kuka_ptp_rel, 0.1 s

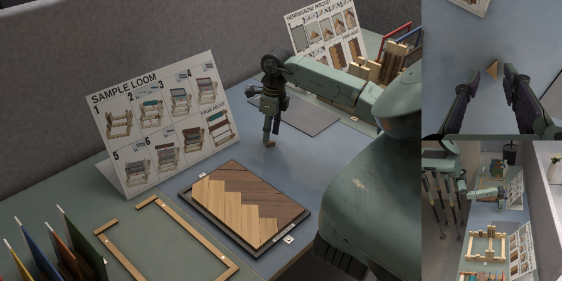R joints 81 101 -83 92 -79 96 -8, 674 -297 875, 0 0 -100, 36 -93 0, 40. Torso joints 585. Base. Camera 16 565 1677, 58 -54 -62, -68 -73 0

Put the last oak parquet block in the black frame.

PTP_REL {A1 0.06, A2 -0.43, A3 -0.47, A4 0.23, A5 -0.44, A6 -0.48, A7 0.05}
